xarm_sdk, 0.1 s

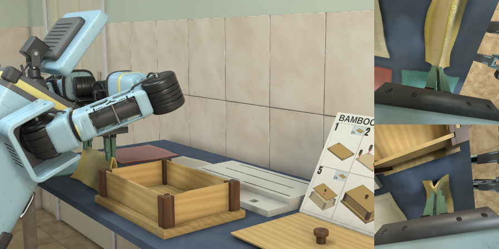R 337 -113 113, 1 0 -100, -100 6 -1, 4. L 349 88 112, 0 0 -100, -100 5 0, 4. Base. Camera -416 -1653 503, 55 81 -17, 82 -57 -2
right.set_servo_cartesian([337.0, -112.6, 112.7, -179.7, 0.0, -93.2])
right.set_gripper_position(34)
left.set_servo_cartesian([349.0, 88.4, 112.4, 179.9, 0.0, -92.8])
left.set_gripper_position(35)
base.move(0.0, 0.0, 0.0)

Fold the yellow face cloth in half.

right.set_servo_cartesian([324.0, -113.0, 130.7, -179.8, -0.2, -93.1])
right.set_gripper_position(0)
left.set_servo_cartesian([336.1, 89.0, 130.4, 179.9, 0.0, -92.9])
left.set_gripper_position(0)
base.move(-0.1, -0.2, 0.0)
